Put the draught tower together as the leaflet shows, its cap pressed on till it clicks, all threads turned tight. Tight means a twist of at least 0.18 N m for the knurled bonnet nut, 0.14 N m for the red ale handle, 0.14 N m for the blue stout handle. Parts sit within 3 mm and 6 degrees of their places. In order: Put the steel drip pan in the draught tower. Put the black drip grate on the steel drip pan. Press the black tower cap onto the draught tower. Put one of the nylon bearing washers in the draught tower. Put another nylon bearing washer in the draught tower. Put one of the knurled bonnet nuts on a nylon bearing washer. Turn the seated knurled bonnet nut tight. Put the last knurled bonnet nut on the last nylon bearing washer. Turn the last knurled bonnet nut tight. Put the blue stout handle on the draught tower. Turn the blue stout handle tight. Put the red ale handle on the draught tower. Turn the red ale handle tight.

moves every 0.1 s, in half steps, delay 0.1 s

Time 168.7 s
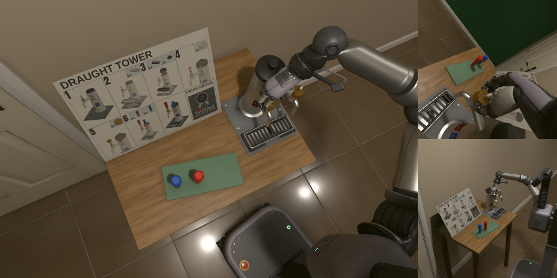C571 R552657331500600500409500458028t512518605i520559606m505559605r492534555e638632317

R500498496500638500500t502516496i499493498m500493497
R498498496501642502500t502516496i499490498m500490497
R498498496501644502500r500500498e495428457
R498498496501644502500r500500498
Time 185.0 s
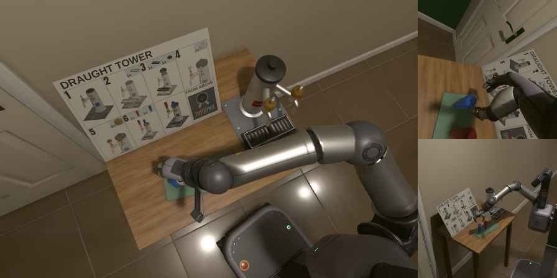C571 R488676283500600500409500541044t512511604i520567605m505567605r491534555e583620292

hold
hold
hold
hold
R503500501
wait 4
R500506500
R502516499
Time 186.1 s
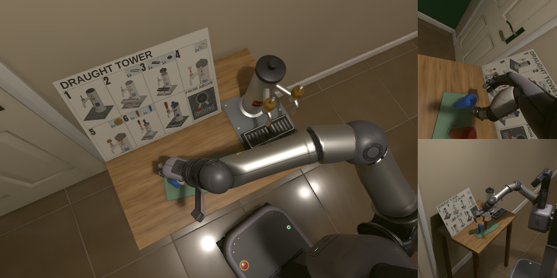C571 R489676283500600500409500541044t512511604i520567605m505567605r491534555e583620292

R502530499
R501538497
R499540498
R501540497e493514504
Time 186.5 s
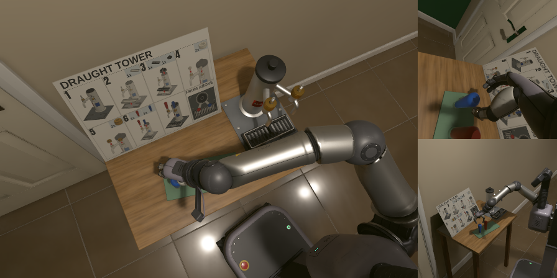C571 R489680284500600500409500541044t512511604i520567605m505567605r491534555e583621292

R501534497e494512506
R502526499503500501500t500504500i500496500m500496500e496510505
R500516500t500512500i500488500m500488500e496506502
Ri500488500e498504501
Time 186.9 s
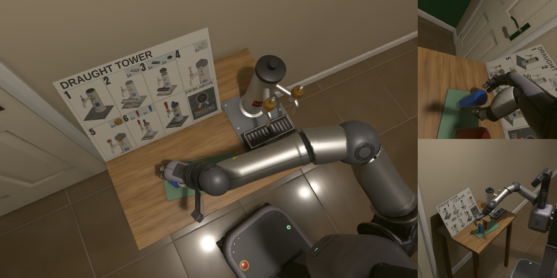C571 R489686283500600500409500541043t512512604i520567605m505567605r491534555e581623293

R501504497t500502500i500499500m500499500
Rt501505499i499499499m500500499r500500499
Rt501510498i499497499m500499499r500500497
Rm500496499
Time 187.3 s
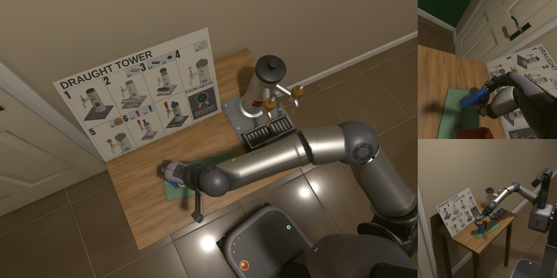C571 R489687283500600501409499541029t512518604i520560605m505560605r491534555e581623293

R500498500t501510498i499494499m500495499
Ri499493499r500500498
Rm500495499r500500498
Rr500500498
Rt501510498r500500498
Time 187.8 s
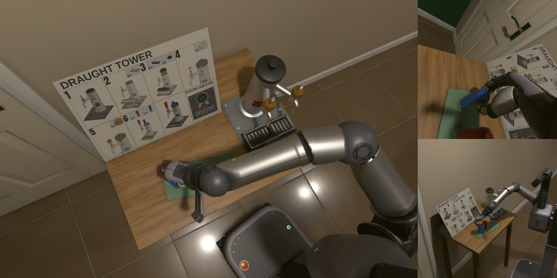C571 R489687284500600501409499541026t512521604i520559605m505558605r491534551e581623293

hold
Rr500501498
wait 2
R501488497r500501498
R502476499
R501462502500496500500
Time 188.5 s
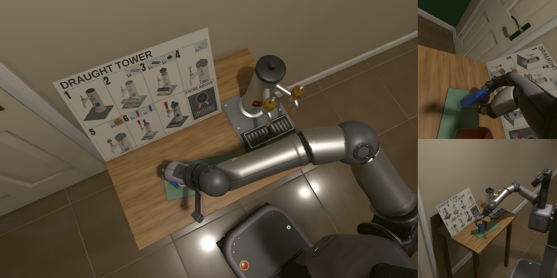C571 R489686283500600501409500541026t512520604i520559605m505558605r491535548e581623293

R506452511500492500500
R516442530500486500500
R530432552500478500500
R548426572500472500500
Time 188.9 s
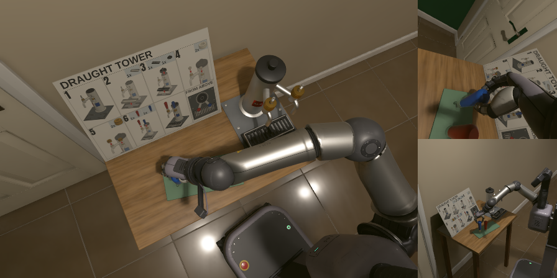C571 R490679286500600501407500536026t512520604i520559605m505558605r491536547e584622294

R562422580500468500500e581506566
R578420576500468500500e589506564
R591420567500468500500e597506557
R602420554500468500500e601504548
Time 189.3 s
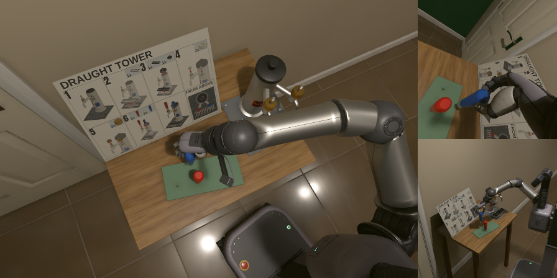C571 R500666299499600500402499520026t512520604i520559605m505558605r491536547e596622304

R608420544499468498500e601504539
R609420539499470498500e597506532
R611420538499470498500e591508526
R610420536500470500500
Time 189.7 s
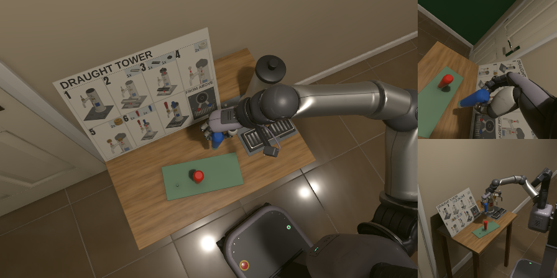C571 R518653307499600500400499502026t512520604i520559605m505558605r491536547e613622311

R612420535500468500500
R612422535502468499500
R611424538501468497500
R611426542501470497500e551510502
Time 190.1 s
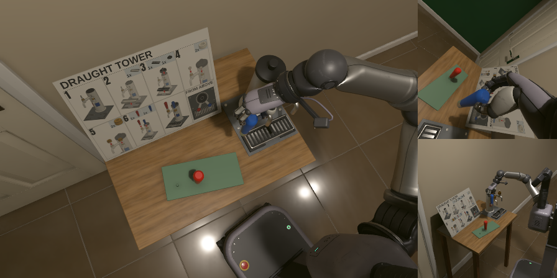C571 R536640313499600500401499484026t512520604i520559605m505558605r491536547e627624314

R608428549499470498500
R606438561499468498500
R601448573499468498500
R589460581499470498500
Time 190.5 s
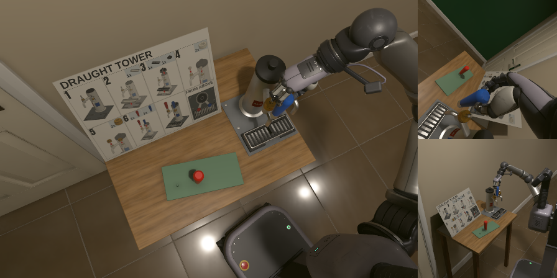C571 R555629323499600500406499467026t512520604i520559605m505558605r491536547e635625314

R579468583499472498500
R562478573501476497500t500510498
R547484559501480497500
R533490539502486499500
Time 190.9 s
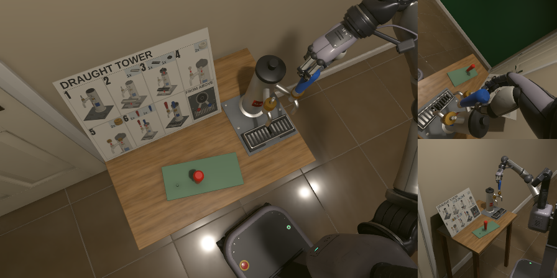C571 R567625336499600500412499453026t512520604i520559605m505558605r491536547e634625314

R520492525502490499500
R512494514
R507496508
hold
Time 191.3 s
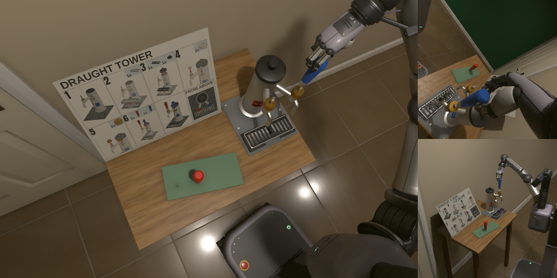C571 R571624341499600500415499448026t512520604i520559605m505558605r491536547e631624314

hold
hold
R499498498500498500500
hold
hold
